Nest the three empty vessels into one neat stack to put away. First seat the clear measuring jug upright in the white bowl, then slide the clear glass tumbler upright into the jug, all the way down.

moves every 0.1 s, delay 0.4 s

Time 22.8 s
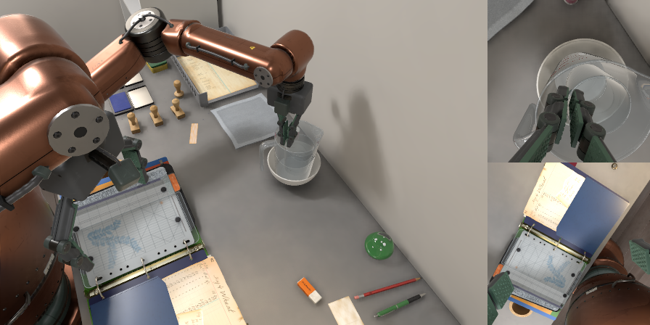C551 R452618320500600500467500406138e394575258 L528684420504600499587496451005e442627455

hold
L500501500501500500510
L500500500501500500506
hold
hold
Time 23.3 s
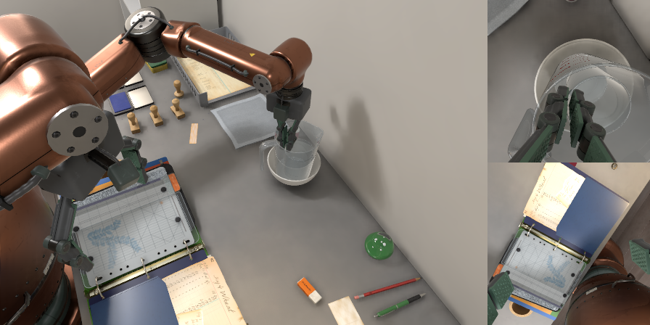C551 R452618320500600500467500406138e394574258 L527688420505600499587495451005e442627456

hold
L499494499
L499488499
L499478499
L499469500
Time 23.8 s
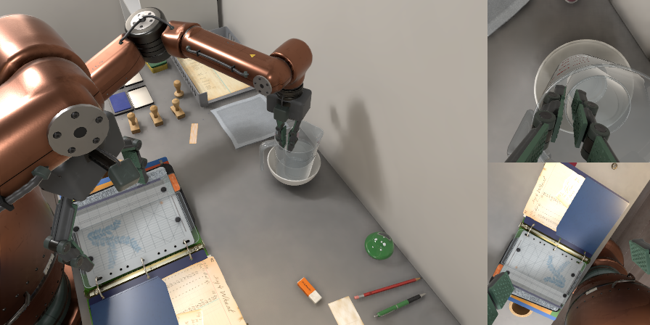C551 R452618320500600500467500406138e394575258 L527688420505600499587496451012e442627456

L500458500
L500451500
L500454500
L499464499
L499479499
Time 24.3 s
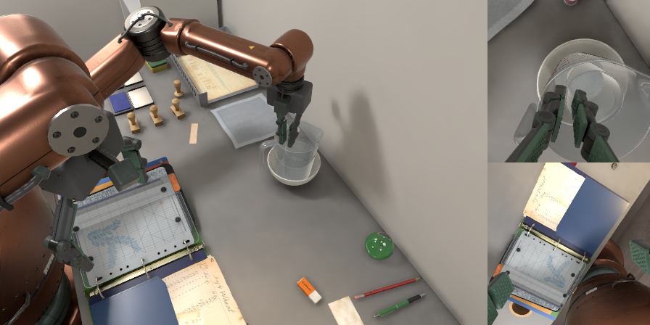C551 R452618320500600500467500406138e394574258 L527681420505600499587496451012e442626455

L499490500
hold
hold
hold
hold
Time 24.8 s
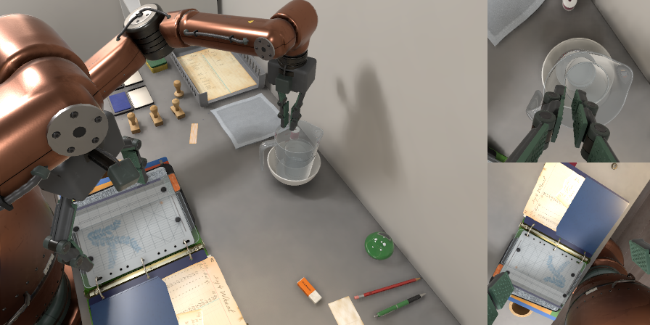C551 R452618320500600500467500406138e394574258 L527666420505600499587496451012e444623452

L494493499500500500540
L487485498500500500540
L476473496500500500540
L469466495500500500540
L470467495500500501540
L476473496500500501540
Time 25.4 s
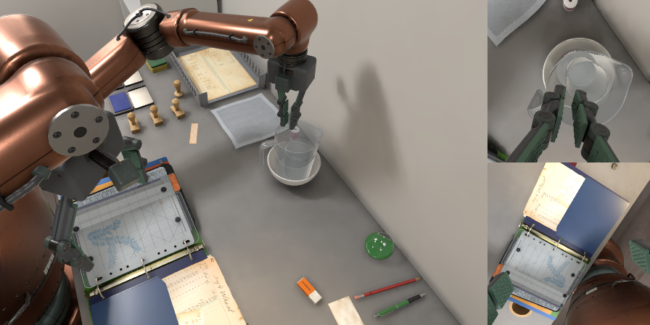C551 R452618320500600500467500406138e394574258 L527665420504600499587496451014e444623452

L485484498500500501537e494492502
hold
L497497500
hold
hold
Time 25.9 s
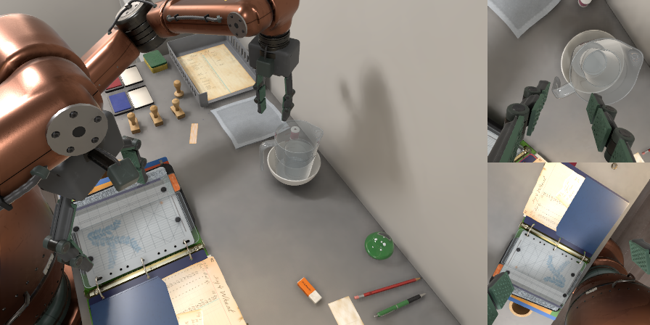C551 R452618320500600500467500406138e394574258 L516653418505600500587496451056e439620456

hold
hold
hold
hold
hold
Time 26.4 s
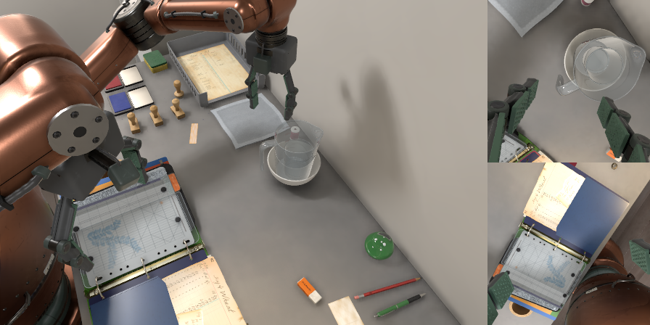C551 R452618320500600500467500406138e394575258 L515652418504600499587496451080e438618456

hold
hold
hold
hold
hold
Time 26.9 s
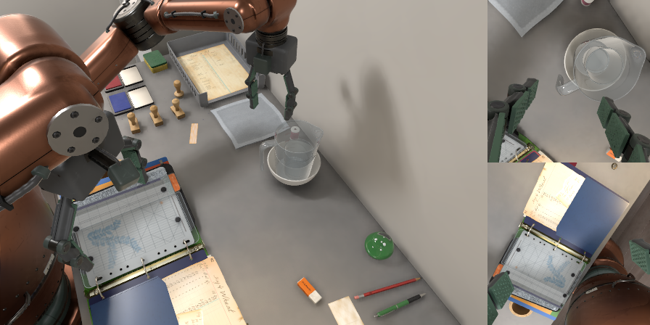C551 R452618320500600500467500406138e394575258 L515652418504600499587496451080e438618456

done
